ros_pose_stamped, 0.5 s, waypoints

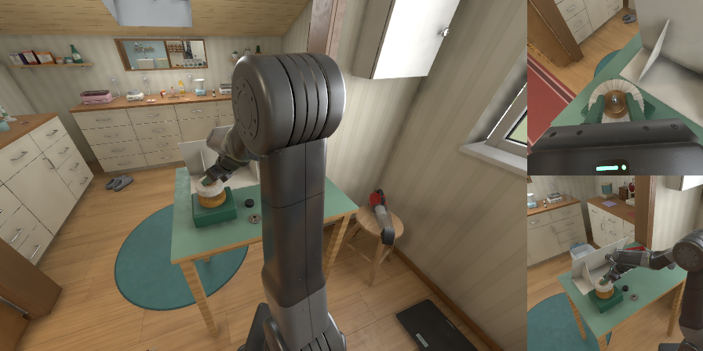R 412 418 178, 13 69 -72, 98 -19 0, 38. Base. Camera -86 30 613, 78 26 -57, 32 -95 0
pose: {position: {x: 0.4120, y: 0.4183, z: 0.1784}, orientation: {x: -0.713, y: -0.590, z: -0.290, w: 0.242}}
gripper: {position: 0.0383}
base: {forward: 0.0000, left: 0.0000, turn_left: 0.000}

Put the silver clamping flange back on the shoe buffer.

pose: {position: {x: 0.4110, y: 0.4113, z: 0.1888}, orientation: {x: -0.713, y: -0.591, z: -0.290, w: 0.241}}
gripper: {position: 0.0556}
base: {forward: 0.0001, left: -0.0002, turn_left: 0.000}
